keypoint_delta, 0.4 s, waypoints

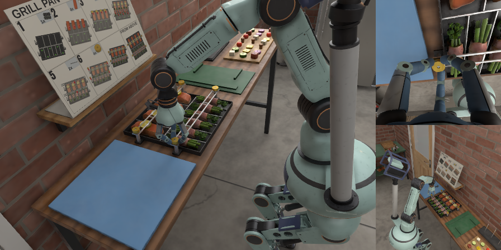R -109 625 718, 0 100 0, 91 0 42, 21, tips 0 -18 145, 18 3 146, -13 15 146. Base. Camera 692, -6 62 78, 100 10 0

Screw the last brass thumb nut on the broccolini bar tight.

R501499499485499494513500506t500492500i507509500m492500500 B500500500
